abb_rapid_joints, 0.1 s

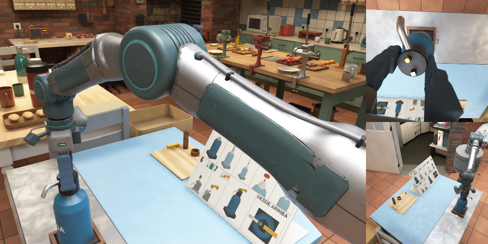R joints 64 64 51 0 65 119, 359 -667 1033, 1 0 -100, -6 -100 0, 52. Torso joints 332. Base. Camera 359 75 1496, -38 -83 -40, -91 41 3
MoveAbsJ [63.9,63.6,50.9,0.4,65.3,119.2], vmax, fine, tool0;
g_MoveTo 51.8;
Set_torso [332.0];
Set_base [0.0,0.0,0.0];

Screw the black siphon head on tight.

MoveAbsJ [64.1,63.2,51.6,0.1,64.8,128.4], vmax, fine, tool0;
g_MoveTo 43.5;
Set_base [0.2,0.0,0.0];
